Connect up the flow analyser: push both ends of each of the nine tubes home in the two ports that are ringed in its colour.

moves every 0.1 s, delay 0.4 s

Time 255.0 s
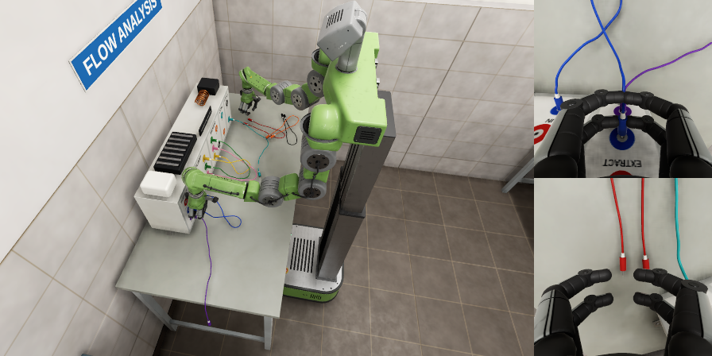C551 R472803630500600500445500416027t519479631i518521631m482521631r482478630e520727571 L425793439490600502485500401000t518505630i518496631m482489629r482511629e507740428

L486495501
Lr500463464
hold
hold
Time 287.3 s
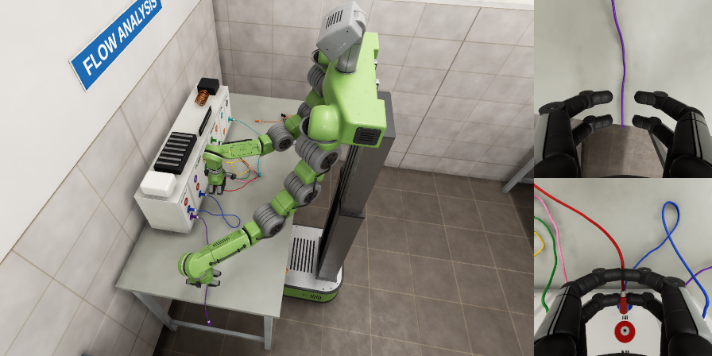C551 R442793468496600502485502401000t519494632i518504631m482511630r482489630e514734500 L441806366501599516600500495026t519521631i518479631m482479630r482521631e505741398

hold
hold
hold
R501499502
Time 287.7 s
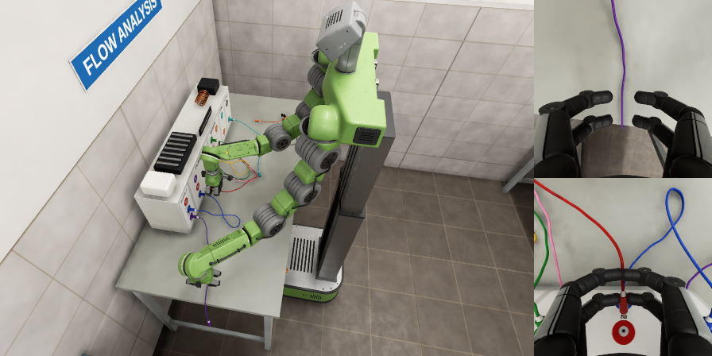C551 R440793469495600502485501401000t519494632i518504632m482511630r482489630e514735500 L441806366501599516600500495026t519521631i518479631m482479630r482521631e505741398

R501499502
hold
hold
hold
hold
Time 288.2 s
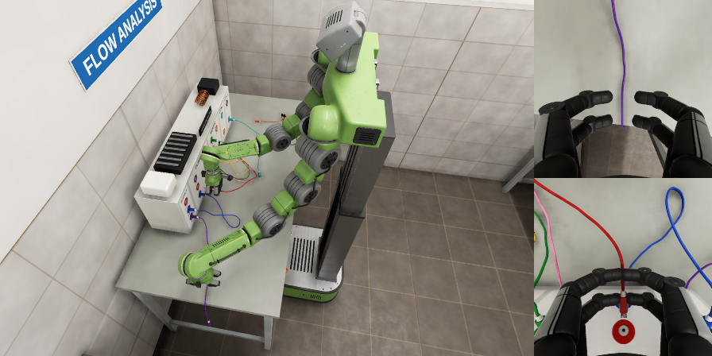C551 R440793469495600502485501401000t519494632i518504632m482511630r482489630e514735500 L441806366501599516600500495026t519521631i518479631m482479630r482521631e505741398

hold
hold
hold
hold
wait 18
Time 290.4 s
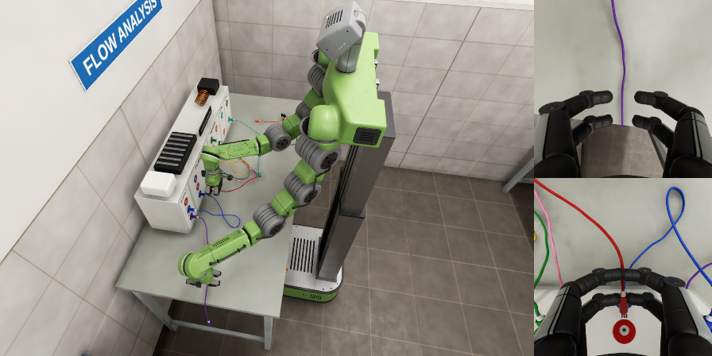C551 R440793469495600502485501401000t519494632i518504632m482511630r482489630e514735500 L441806366501599516600500495026t519521631i518479631m482479630r482521631e505741398

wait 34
R494497502499501499500
R488496503
R485496503499501499500
R487499503
R491498502
R495499502
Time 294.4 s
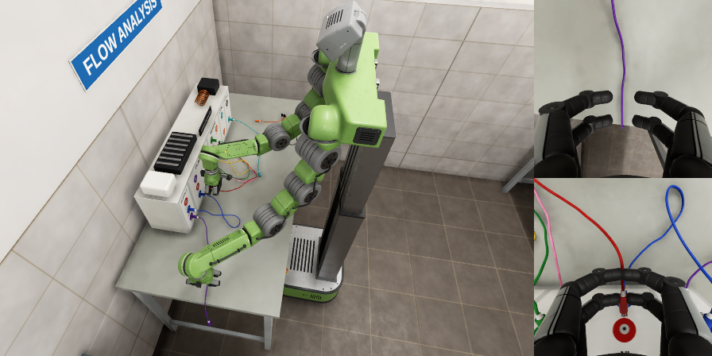C551 R437793469495600501484500401000t519494632i518504632m482511630r482489630e511733500 L441806366501599516600500495026t519521631i518479631m482479630r482521631e505741398

R497499502500500502500
R497499502500500503500
R495498502500500504500
R493497502501500505500
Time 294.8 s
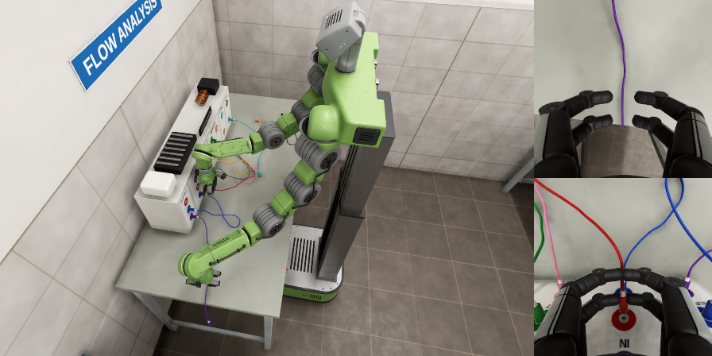C551 R432792470496600500484500401000t519494632i518504632m482511630r482489630e507730499 L440806366501599516600500495026t519521631i518479631m482479630r482521631e505741398

hold
R496497501
hold
hold
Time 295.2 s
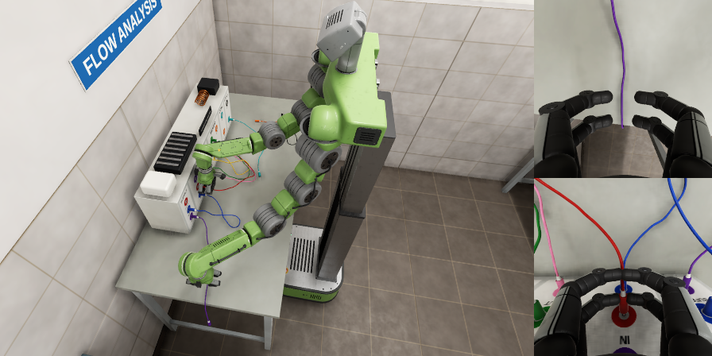C551 R431793470492600501484500401000t519494632i518504632m482511631r482489631e507731499 L441806366500599516600500495026t519521631i518479631m482479630r482521631e505741398

R492496503500499502500
R487496503500499503500
R484495504500500503500m500462461
R482494504
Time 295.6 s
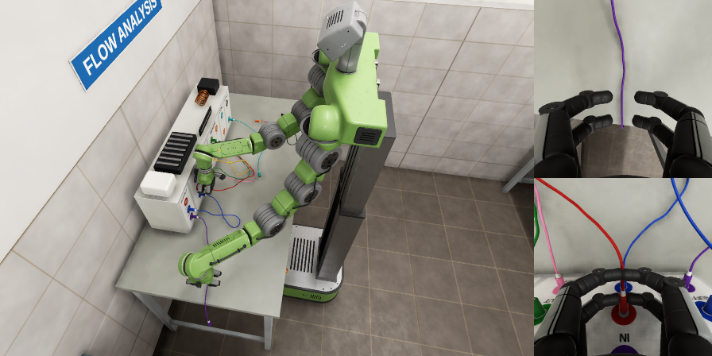C551 R430793470491600501484500401000t519494632i518504632m482511631r482489631e507731499 L441806366501599516600500495026t519521631i518479631m482479630r482521631e505741398

hold
hold
hold
hold
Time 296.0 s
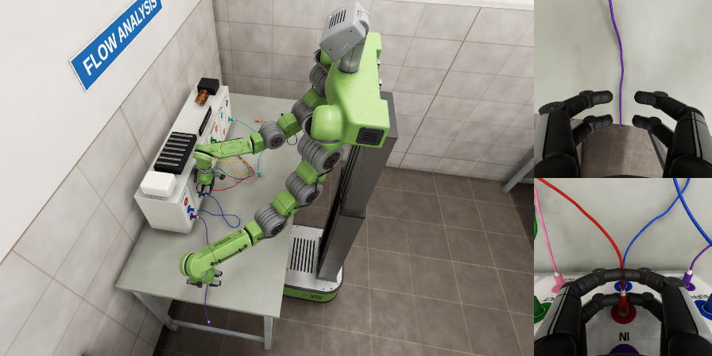C551 R429792470490599501484500401000t519494632i518504632m482511631r482489631e505730499 L442805365500599516600501495026t519521631i518479631m482479630r482521631e505741398

R492497503
R497497502
R501498502500500500500
R504498501500500499500
hold
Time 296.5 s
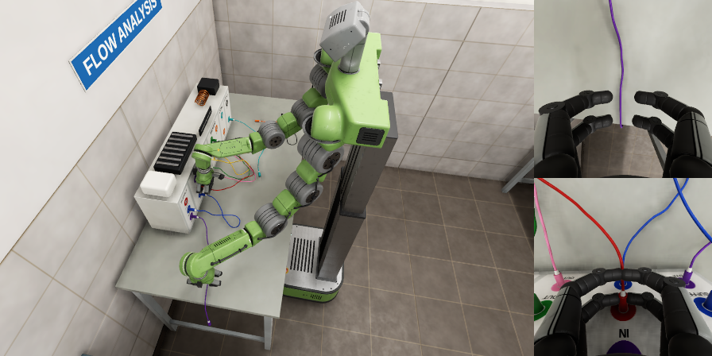C551 R429792470490599501484500401000t519494632i518504632m482511631r482489631e506730499 L442805366500599516600501495026t519521631i518479631m482479630r482521631e505741398

hold
hold
L502505505t500499500m500501500r500499500
L502512509t500493497i500511495m500511496r500489495
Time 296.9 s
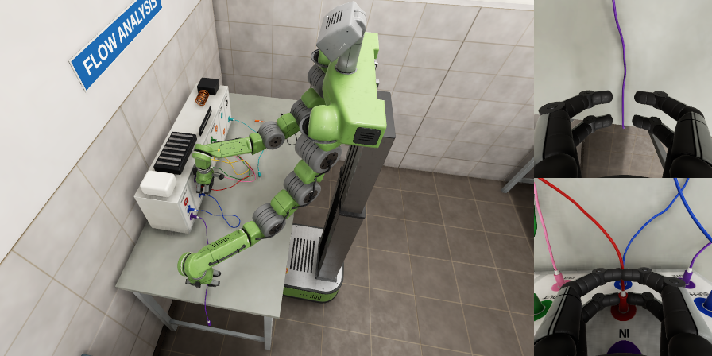C551 R429792471490600501484500401000t519494632i518504632m482511631r482489631e507731499 L440806366501599516600500495026t519521631i518479631m482479630r482521631e505741398

L502524513t500499500i500502500m500502500r500498500
L502530513t500496498i500508497m500507497r500492497
L502528510t500487493i500519489m500518489r500481489
L501519505t500499500i500502500m500502500r500498500
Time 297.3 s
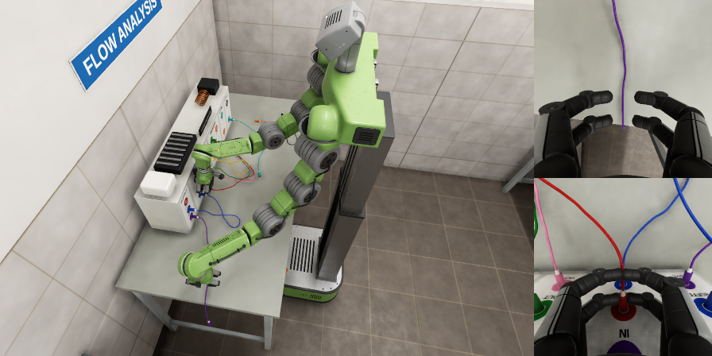C551 R429792471491600501484500401000t519494632i518504632m482511631r482489631e507731499 L440808367501599516600500495025t519521630i518480630m482479630r482520630e505742399

L502510502t500504503i500493504m500494504r500508504
Li500487507m500490506
hold
Lr500505503
